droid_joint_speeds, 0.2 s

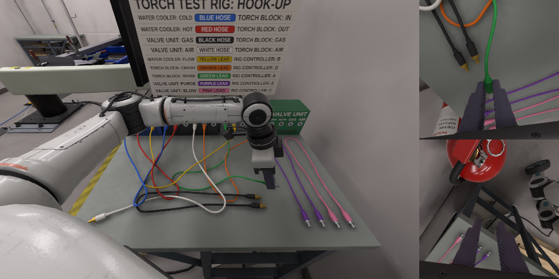R joints 127 88 -107 126 107 -95 -18, 339 -342 181, 11 17 -98, -85 53 0, 27. L joints 81 26 -82 97 85 -75 -8, 475 -3 76, 8 -34 -94, 98 21 1, 14. Torso joints 369. Base. Head 28 41. Camera 145 38 487, 67 35 -65, 46 -89 0

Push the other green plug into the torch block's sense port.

[0.00, 0.01, 0.00, -0.01, 0.00, 0.00, -0.02, 0.79, 0.10, 0.56, 0.12, 0.35, -0.35, -0.09, 1.48, 1.00, 0.000, 0.000, 0.000, 0.00, 0.00, 0.00]
